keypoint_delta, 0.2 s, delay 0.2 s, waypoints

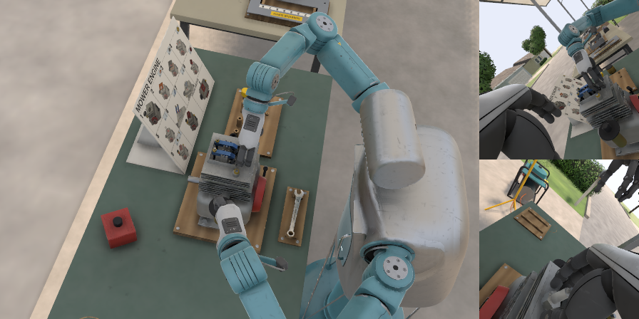R 126 1155 849, 0 100 0, -31 0 -95, 31, tips 14 23 124, 22 69 125, 4 70 125. L 62 1041 565, -8 94 33, 22 34 -91, 82, tips 15 2 125, 21 -96 126, 4 -96 125. Base. Camera 2169, 7 81 58, 100 -9 0

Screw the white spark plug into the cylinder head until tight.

R500470500498499496501499504t501501500i500500500m500500499 L500500501500500500501500500t500500500i500500500m500499500 B500500500
